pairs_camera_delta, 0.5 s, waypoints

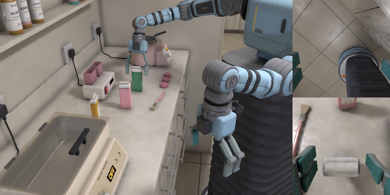R -46 -123 1371, -7 100 5, -98 -8 20, 80. L 168 155 738, 3 87 50, -54 -41 74, 120. Camera 681, -3 -87 -50

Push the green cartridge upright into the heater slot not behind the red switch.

R: position x=+0 y=+12 z=+7 rotation rx=-2.3 ry=-0.1 rz=+0.6 | L: position x=+0 y=+0 z=+0
